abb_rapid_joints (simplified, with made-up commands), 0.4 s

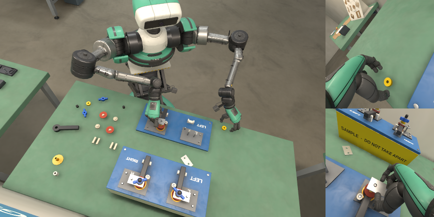R joints 131 37 -120 127 -118 77 -49, 487 -86 84, 16 20 -97, 84 -55 2, 19, tips 17 23 107, 17 69 108, 6 45 63, -10 43 56, -22 42 51. L joints 120 56 -120 101 61 -64 81, 601 294 46, 1 -1 -100, -90 -44 0, 57, tips 15 -11 124, 24 -83 125, 6 -83 125, -10 -40 66, -22 -40 59. Torso joints 203. Base. Camera 921 -288 990, -47 23 -85, 32 95 8
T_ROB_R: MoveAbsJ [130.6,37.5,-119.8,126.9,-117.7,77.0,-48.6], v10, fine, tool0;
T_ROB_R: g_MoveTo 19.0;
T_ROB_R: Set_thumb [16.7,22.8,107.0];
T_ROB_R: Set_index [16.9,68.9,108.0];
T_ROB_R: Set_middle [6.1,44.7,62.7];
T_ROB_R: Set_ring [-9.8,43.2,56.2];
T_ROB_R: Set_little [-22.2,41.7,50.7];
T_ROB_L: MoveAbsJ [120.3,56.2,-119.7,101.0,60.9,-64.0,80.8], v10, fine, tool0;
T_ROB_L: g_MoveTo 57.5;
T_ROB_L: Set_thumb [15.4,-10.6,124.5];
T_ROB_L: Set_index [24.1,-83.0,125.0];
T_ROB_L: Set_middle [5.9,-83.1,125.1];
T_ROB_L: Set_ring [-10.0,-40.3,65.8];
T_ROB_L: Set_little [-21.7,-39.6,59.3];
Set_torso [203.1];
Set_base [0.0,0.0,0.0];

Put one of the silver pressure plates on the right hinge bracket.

T_ROB_R: MoveAbsJ [129.6,37.1,-120.4,126.8,-118.9,76.7,-47.8], v20, fine, tool0;
T_ROB_R: g_MoveTo 3.9;
T_ROB_R: Set_thumb [16.5,32.8,102.9];
T_ROB_R: Set_index [18.9,57.1,102.9];
T_ROB_R: Set_middle [6.0,44.8,62.6];
T_ROB_R: Set_ring [-9.9,43.3,56.1];
T_ROB_R: Set_little [-22.0,41.7,50.5];
T_ROB_L: g_MoveTo 57.8;
T_ROB_L: Set_thumb [15.4,-10.3,124.5];
T_ROB_L: Set_index [24.1,-83.2,125.0];
T_ROB_L: Set_middle [5.9,-83.3,125.1];
T_ROB_L: Set_ring [-10.0,-40.2,65.4];
T_ROB_L: Set_little [-21.3,-39.5,58.6];
Set_base [-0.1,-0.2,0.0];
